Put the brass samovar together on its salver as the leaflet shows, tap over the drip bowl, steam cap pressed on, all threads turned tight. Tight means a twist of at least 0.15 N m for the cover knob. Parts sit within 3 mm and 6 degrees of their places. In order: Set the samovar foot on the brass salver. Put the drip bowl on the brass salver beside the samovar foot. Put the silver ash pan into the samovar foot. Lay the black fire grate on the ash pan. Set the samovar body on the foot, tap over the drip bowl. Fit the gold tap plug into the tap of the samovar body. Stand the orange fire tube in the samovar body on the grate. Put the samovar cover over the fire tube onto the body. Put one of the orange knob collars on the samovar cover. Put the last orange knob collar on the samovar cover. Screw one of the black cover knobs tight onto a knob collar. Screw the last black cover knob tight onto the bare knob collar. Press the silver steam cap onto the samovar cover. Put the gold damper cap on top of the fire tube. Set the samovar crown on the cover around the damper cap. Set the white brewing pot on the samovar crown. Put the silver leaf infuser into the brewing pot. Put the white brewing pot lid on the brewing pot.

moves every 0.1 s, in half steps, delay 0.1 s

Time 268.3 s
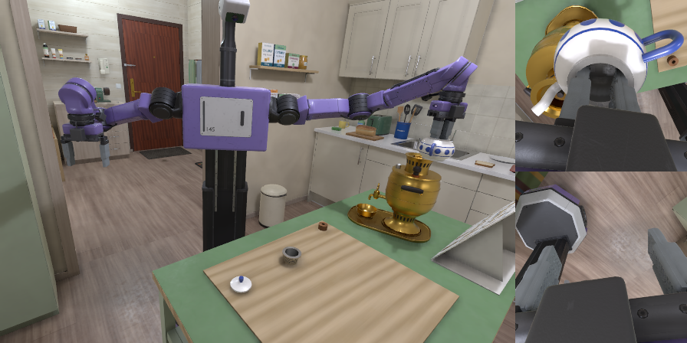C520 R370577455500600500400500490094e340554527 L653544471500600500401500483024e604524530

B500500502
B500500502
B500500505
B500500507
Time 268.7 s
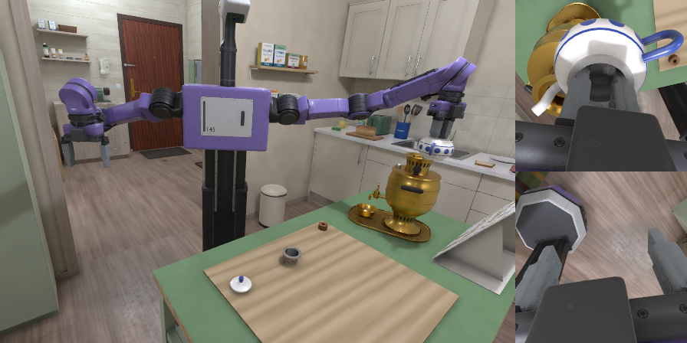C520 R370577454500600500401500490094e340554526 L653544473500600500402500482024e604524531

B500500510
B500500512
B500500515
B500500516
